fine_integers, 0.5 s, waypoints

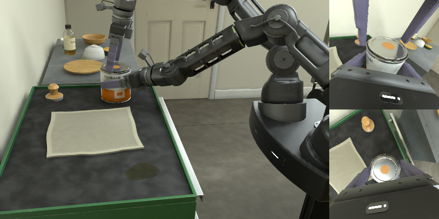R 629 -332 1096, 20 -5 -98, -23 -97 0, 110. L 623 -332 1028, 68 -65 -34, -69 -73 0, 106. Camera 675 813 1489, -18 -87 -45, -98 18 5
62900,-33238,109580,30797,-3621,3204,10978,62257,-33243,102786,21081,-8399,14816,10554

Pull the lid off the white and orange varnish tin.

62929,-33232,109184,30808,-3618,3194,7000,62269,-33223,102768,21140,-8414,14773,9558
